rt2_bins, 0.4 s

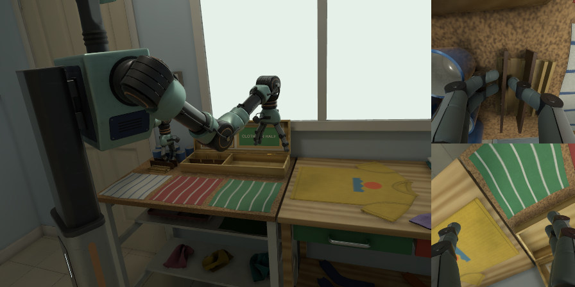R 607 -129 205, 0 0 -100, 0 100 0, 126, tips 0 -75 146, 12 74 147, -12 74 147. L 475 484 40, 0 0 -100, -93 -38 0, 13, tips 0 16 145, 12 -14 146, -12 -14 146. Base. Camera -257 -913 599, 57 76 -30, 77 -62 -10

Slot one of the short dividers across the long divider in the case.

0 128 128 128 128 128 128 0 128 128 128 128 128 128 128 128 128 128 128 128 128 128 128 246 128 125 128 128 131 128 128 130 128 128 128 128
